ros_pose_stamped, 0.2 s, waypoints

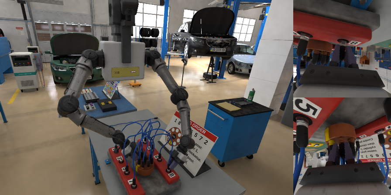R 470 -44 155, 32 57 -76, -87 50 0, 17. L 579 137 123, 8 -65 -76, 99 13 -1, 16. Base. Camera 1182 -300 849, -85 37 -37, 38 92 4
right_pose: {position: {x: 0.4701, y: -0.0441, z: 0.1548}, orientation: {x: -0.470, y: 0.812, z: 0.175, w: 0.299}}
right_gripper: {position: 0.0166}
left_pose: {position: {x: 0.5786, y: 0.1375, z: 0.1231}, orientation: {x: 0.617, y: 0.705, z: -0.233, w: 0.261}}
left_gripper: {position: 0.0165}
base: {forward: 0.0000, left: 0.0000, turn_left: 0.000}

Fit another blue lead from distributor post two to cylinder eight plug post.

right_pose: {position: {x: 0.4695, y: -0.0447, z: 0.1459}, orientation: {x: -0.471, y: 0.814, z: 0.171, w: 0.294}}
right_gripper: {position: 0.0000}
left_pose: {position: {x: 0.5778, y: 0.1380, z: 0.1152}, orientation: {x: 0.617, y: 0.708, z: -0.226, w: 0.258}}
left_gripper: {position: 0.0003}
base: {forward: 0.0000, left: -0.0001, turn_left: 0.000}
